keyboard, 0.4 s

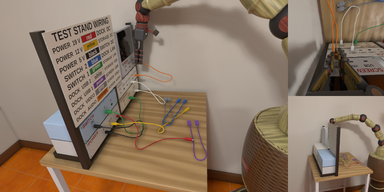R -61 316 1007, -20 98 5, -27 -1 -96, 9. Base. Camera 549, -5 48 88, 99 10 0

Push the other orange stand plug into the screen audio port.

> a6 r1 w2 x9
